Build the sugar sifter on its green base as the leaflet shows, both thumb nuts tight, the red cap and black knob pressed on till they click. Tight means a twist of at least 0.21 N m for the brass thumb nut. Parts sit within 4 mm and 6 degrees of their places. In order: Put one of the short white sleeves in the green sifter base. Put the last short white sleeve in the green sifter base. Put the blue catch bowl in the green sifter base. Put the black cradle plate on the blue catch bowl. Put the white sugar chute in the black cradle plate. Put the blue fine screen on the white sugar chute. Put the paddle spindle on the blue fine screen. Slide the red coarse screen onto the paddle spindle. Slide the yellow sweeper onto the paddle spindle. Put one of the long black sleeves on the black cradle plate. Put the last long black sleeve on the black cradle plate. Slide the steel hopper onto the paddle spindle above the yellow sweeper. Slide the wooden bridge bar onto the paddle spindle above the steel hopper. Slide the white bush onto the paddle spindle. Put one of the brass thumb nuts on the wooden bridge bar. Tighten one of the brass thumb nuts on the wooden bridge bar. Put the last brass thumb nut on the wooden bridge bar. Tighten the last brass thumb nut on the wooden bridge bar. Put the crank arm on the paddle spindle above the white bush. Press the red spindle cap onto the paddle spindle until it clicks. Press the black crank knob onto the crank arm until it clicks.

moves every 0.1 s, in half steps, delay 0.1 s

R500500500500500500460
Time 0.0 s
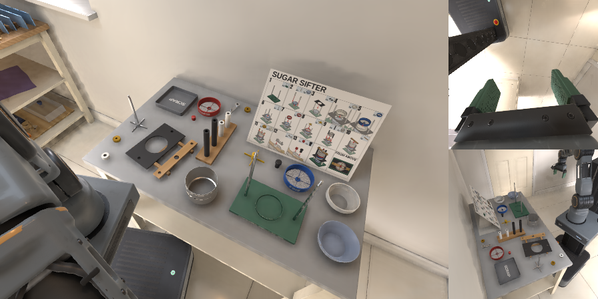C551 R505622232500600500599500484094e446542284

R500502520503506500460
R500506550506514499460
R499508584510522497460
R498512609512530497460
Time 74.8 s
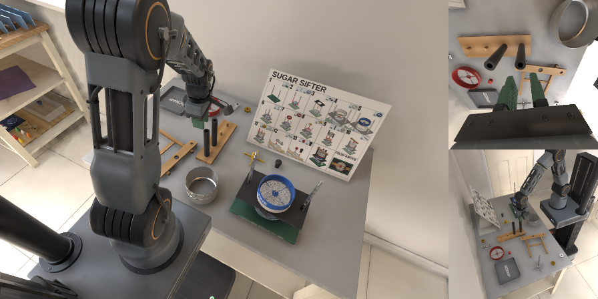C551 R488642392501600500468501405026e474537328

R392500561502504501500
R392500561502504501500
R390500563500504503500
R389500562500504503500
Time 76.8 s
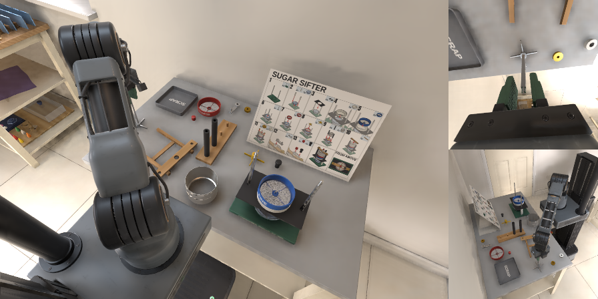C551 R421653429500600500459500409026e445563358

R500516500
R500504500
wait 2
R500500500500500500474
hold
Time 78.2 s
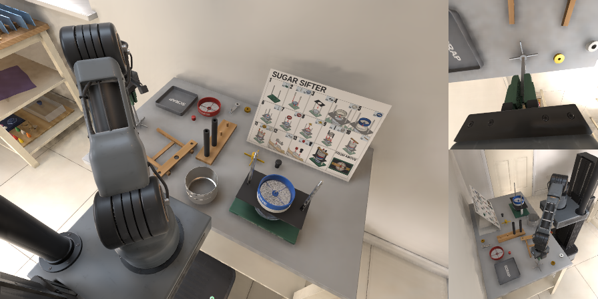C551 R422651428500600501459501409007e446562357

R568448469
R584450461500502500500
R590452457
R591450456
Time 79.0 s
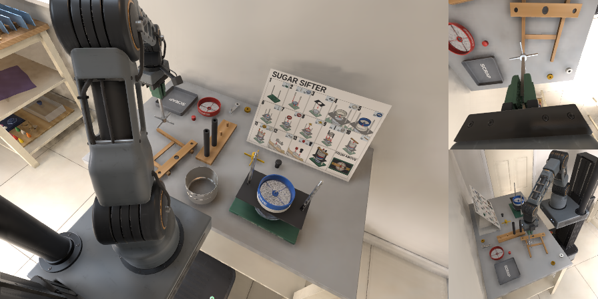C551 R459629411499600502457501410007e464540335

R591450458
R590452457
R591452456
R591454456500502500500
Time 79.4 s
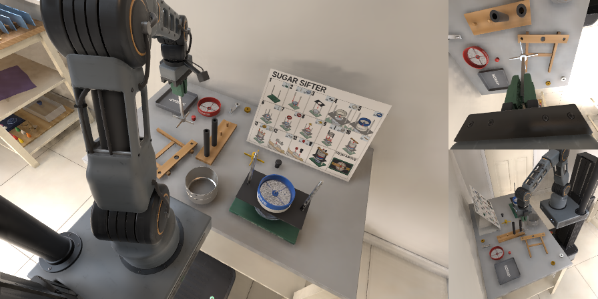C551 R477620402500600501456501410007e468536327

R592458454
R594466448498502499500
R594476445
R593486440
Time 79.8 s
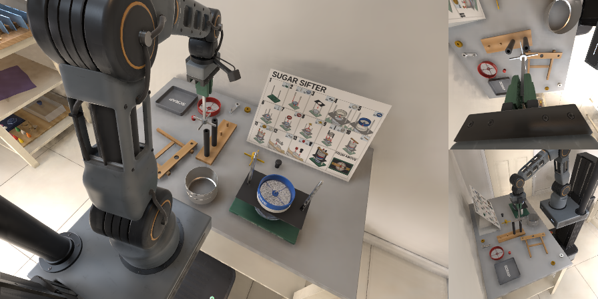C551 R500611390500600501455501411007e472532315

R592492437
R591498436498502499500
R591500436
R592500434501502498500
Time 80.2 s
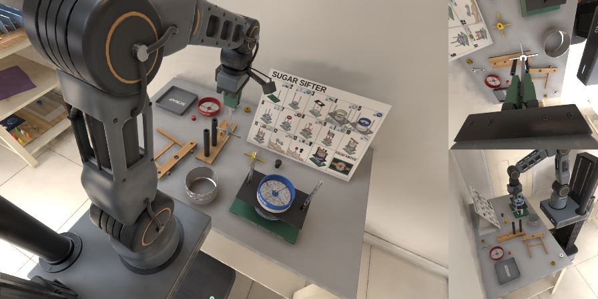C551 R520610376500600501454500411007e475532310

R590498433
R590498433498502499500
R590502433
R584506428
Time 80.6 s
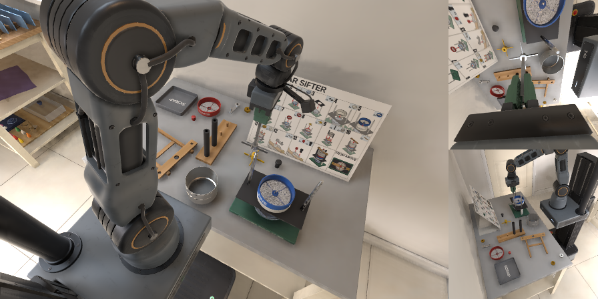C551 R537610362500600501453501412007e477532309

R574512421498502499500
R553524412
R530534410
R509532422
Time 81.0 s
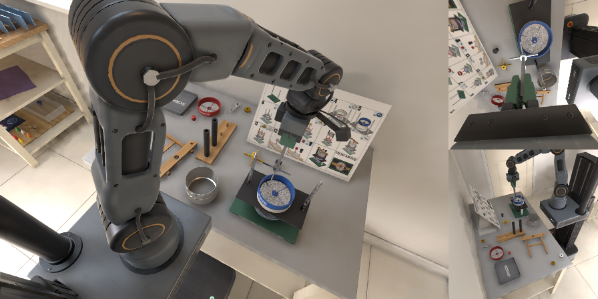C551 R551614344500600500452500412007e482533307

R498524446500502500500
R498514473
hold
hold
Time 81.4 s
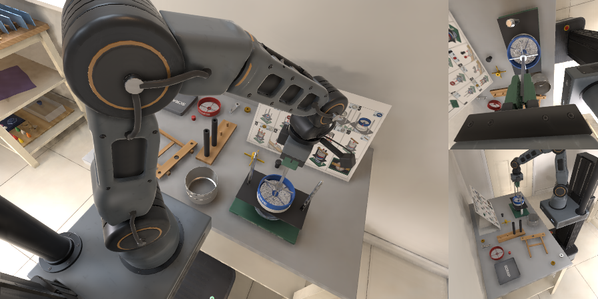C551 R551619334500600500451501413007e481532304

hold
R500500500
R498504499
R497508500500498500500
R497508500
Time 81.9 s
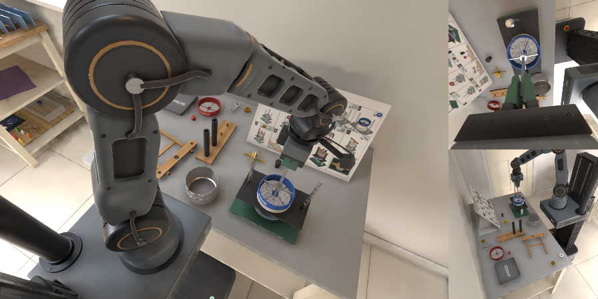C551 R551620334500600500452501412007e481532304

R498506499
R500506500
R500508500
R500510500
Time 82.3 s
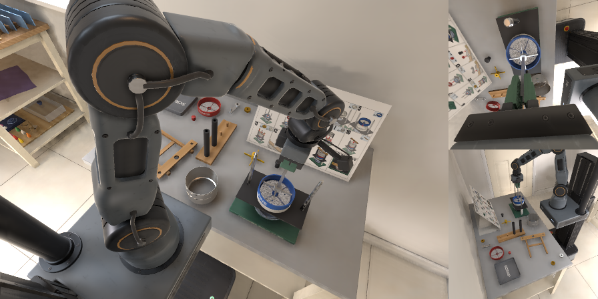C551 R551622335500600500452501412007e482532304

R500510500
R500510500
R500510500
R500510500
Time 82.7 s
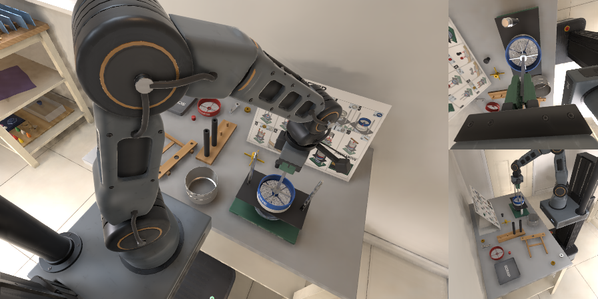C551 R551624334500600500452501412007e483532305

R500510500
R500510500
R500510500
R500510500
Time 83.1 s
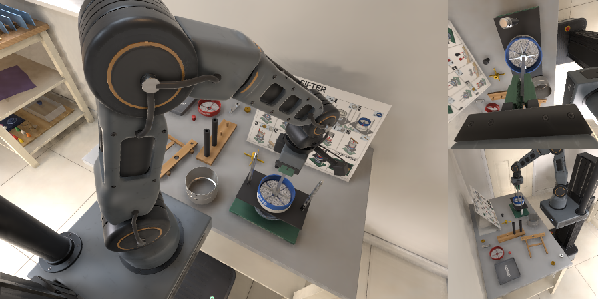C551 R551627334500600500452501412007e484533306

R500508500
R500500500
hold
hold
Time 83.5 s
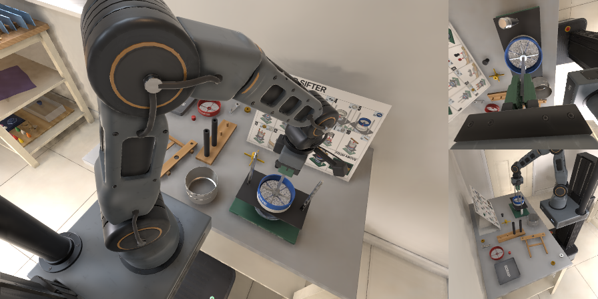C551 R551627335500600500452501412007e485533306

hold
hold
hold
R500500500500500500517
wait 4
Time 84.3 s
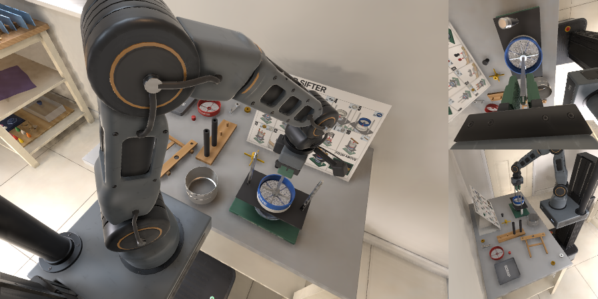C551 R551627335500600500452501412024e485533306

hold
R500496500
R500472500
R498448503
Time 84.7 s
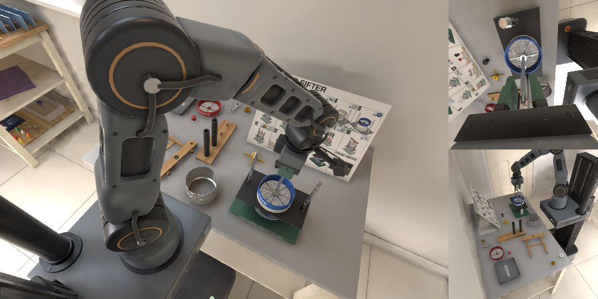C551 R551626334500600500452500412024e484533306

R492442511500498500500
R485448524
R476464535499498502500
R468478549499496502500
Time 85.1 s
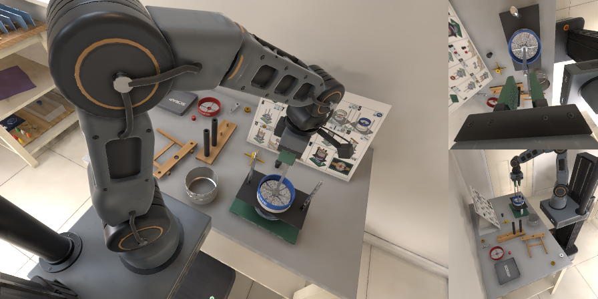C551 R547613339500600500453500412024e478531304

R458494573500494500500
R446508595500492500500
R446524602500492500500
R452534597502494501500
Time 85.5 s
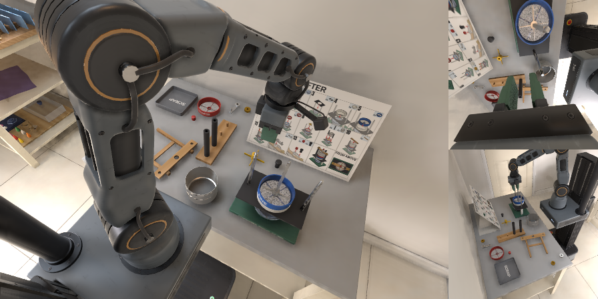C551 R538614356501600499458500409024e477531306

R464532575502494501500
R474528555
R475532554502496501500
R474540565502496501500
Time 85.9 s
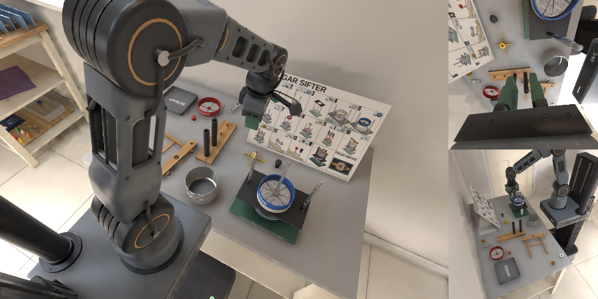C551 R529622373500600500462500408024e481534316

R464550581500494500500
R458558593501492498500
R454562595503492500500
R452564597502494501500
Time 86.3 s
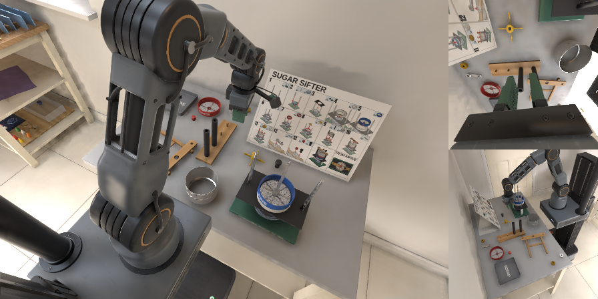C551 R522632390500600500466500406024e484538326

R452564597500494500500
R454566595500492500500
R452568594503492500500
R452568594503494500500
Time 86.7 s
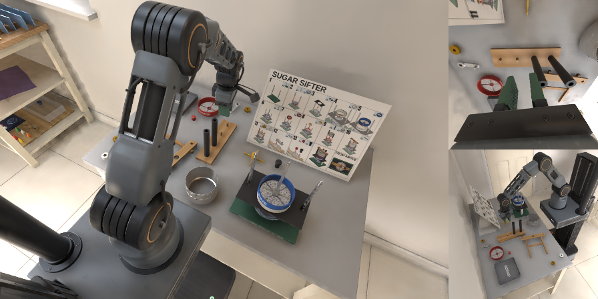C551 R511647411500600499471499404024e485549344

R452566594502494501500
R455566594502492501500
R455566594503492500500
R456564589503494500500
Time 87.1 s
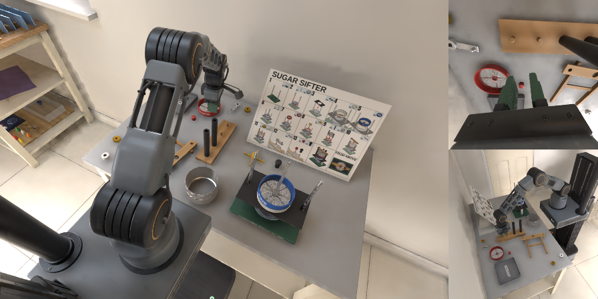C551 R499663435500600500477500403024e482571364

R464552571502496501500
R476536549502496501500
R489516524
hold
